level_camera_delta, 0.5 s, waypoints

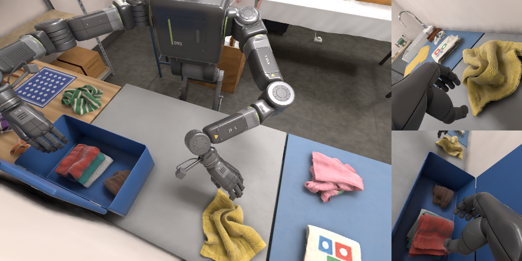R -450 502 304, -7 100 5, 78 9 -61, 53, tips 15 12 124, 21 80 126, 4 80 125, -12 81 121, -27 83 110. L 102 658 174, 17 98 -12, -73 20 65, 44, tips 15 -18 124, 21 -76 125, 4 -77 125, -12 -77 122, -28 -78 110. Base. Camera 1514, 0 84 54, 100 0 0

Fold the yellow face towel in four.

R500500500500500500501t500500500i500500500m500500500r500501500l500500500 L488523501495474497501t500500500i500500500m500500500r500500500l500500500 B500500500
